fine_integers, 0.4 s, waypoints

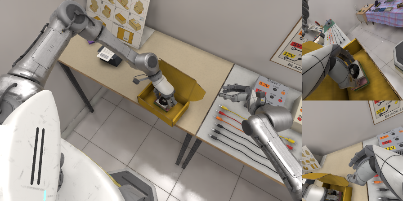R 648 -209 1016, -7 88 -48, 95 -9 -31, 24, tips 15 31 134, 25 71 135, 7 71 135, -11 43 72. L 560 23 847, 0 0 -100, 10 100 0, 55, tips 13 -15 134, 26 -86 135, 7 -86 135, -11 -47 60. Base. Camera 122 -209 1751, 40 28 -88, 55 -84 -2
64823,-20855,101555,-17082,-12908,-6839,2393,1532,3066,13378,2543,7097,13530,712,7062,13478,-1111,4348,7166,55990,2279,84704,-1516,-31351,-27,5495,1275,-1502,13393,2568,-8599,13530,695,-8637,13495,-1071,-4678,6017,0,0,0

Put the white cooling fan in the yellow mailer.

64881,-20875,101505,-17091,-12908,-6828,2372,1511,3042,13382,2590,7076,13539,710,7105,13490,-1140,4346,7158,55986,2288,84391,-1511,-31364,-25,4046,1278,-3311,13086,2568,-7699,13430,670,-7770,13314,-1070,-4685,6019,4,-13,0
